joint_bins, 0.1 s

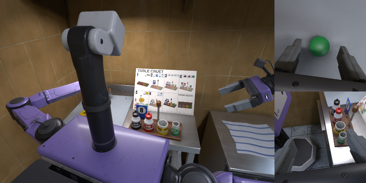R joints 126 86 86 98 112 124 -110, 378 -322 341, -7 84 -53, 98 15 11, 94. L joints 102 83 78 112 52 83 17, 528 410 65, 42 7 -91, 16 -99 0, 68. Torso joints 683. Base. Camera -185 -207 648, 80 35 -48, 38 -92 -3

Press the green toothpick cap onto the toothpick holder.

128 128 128 128 128 128 128 255 125 125 126 124 129 122 130 184 128 128 128 128
